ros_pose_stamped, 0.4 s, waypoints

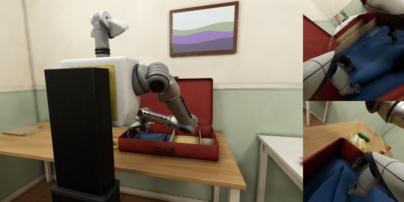R 490 57 50, 0 -3 -100, -3 100 -3, 50, tips 13 18 134, 25 84 135, 6 84 135, -11 84 131. L 678 61 47, 0 -3 -100, -4 100 -3, 51, tips 13 -17 134, 25 -84 135, 6 -84 135, -11 -84 131. Base. Camera -588 -421 509, 94 30 -14, 30 -96 -2
right_pose: {position: {x: 0.4897, y: 0.0570, z: 0.0497}, orientation: {x: 0.017, y: -1.000, z: 0.017, w: 0.000}}
right_gripper: {position: 0.0501}
right_thumb: {thumb_x: 0.0132, thumb_y: 0.0175, thumb_z: 0.1339}
right_index: {index_x: 0.0247, index_y: 0.0836, index_z: 0.1353}
right_middle: {middle_x: 0.0063, middle_y: 0.0841, middle_z: 0.1353}
right_ring: {ring_x: -0.0111, ring_y: 0.0841, ring_z: 0.1313}
left_pose: {position: {x: 0.6782, y: 0.0612, z: 0.0475}, orientation: {x: 0.020, y: -1.000, z: 0.015, w: 0.000}}
left_gripper: {position: 0.0505}
left_thumb: {thumb_x: 0.0131, thumb_y: -0.0172, thumb_z: 0.1342}
left_index: {index_x: 0.0246, index_y: -0.0837, index_z: 0.1354}
left_middle: {middle_x: 0.0063, middle_y: -0.0842, middle_z: 0.1353}
left_ring: {ring_x: -0.0115, ring_y: -0.0844, ring_z: 0.1313}
base: {forward: 0.0000, left: 0.0000, turn_left: 0.000}

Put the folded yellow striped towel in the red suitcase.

right_pose: {position: {x: 0.4898, y: 0.0585, z: 0.0543}, orientation: {x: 0.017, y: -1.000, z: 0.017, w: 0.001}}
right_thumb: {thumb_x: 0.0135, thumb_y: 0.0171, thumb_z: 0.1338}
right_index: {index_x: 0.0245, index_y: 0.0835, index_z: 0.1351}
right_middle: {middle_x: 0.0063, middle_y: 0.0843, middle_z: 0.1351}
right_ring: {ring_x: -0.0115, ring_y: 0.0846, ring_z: 0.1310}
left_pose: {position: {x: 0.6788, y: 0.0630, z: 0.0521}, orientation: {x: 0.020, y: -1.000, z: 0.015, w: 0.001}}
left_gripper: {position: 0.0508}
left_thumb: {thumb_x: 0.0134, thumb_y: -0.0174, thumb_z: 0.1343}
left_index: {index_x: 0.0247, index_y: -0.0839, index_z: 0.1354}
left_middle: {middle_x: 0.0062, middle_y: -0.0843, middle_z: 0.1354}
left_ring: {ring_x: -0.0114, ring_y: -0.0839, ring_z: 0.1313}
base: {forward: 0.0000, left: -0.0001, turn_left: 0.000}
